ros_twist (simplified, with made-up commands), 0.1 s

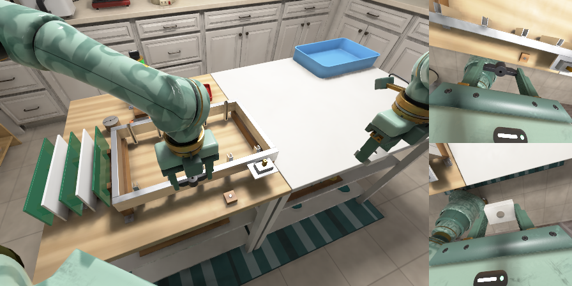R 529 -247 183, 1 0 -100, 64 -77 1, 55. L 338 134 159, 1 0 -100, 64 -77 0, 67. Base. Camera 132 5 543, 63 23 -74, 33 -94 -1

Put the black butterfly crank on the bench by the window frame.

right_twist: {linear: {x: 0.000, y: 0.000, z: 0.000}, angular: {x: 0.00, y: 0.00, z: 0.00}}
right_gripper: {position: 0.045}
left_twist: {linear: {x: -0.007, y: 0.002, z: -0.159}, angular: {x: 0.00, y: 0.00, z: 0.00}}
left_gripper: {position: 0.057}
cmd_vel: {linear: {x: 0.000, y: 0.000}, angular: {z: 0.00}}
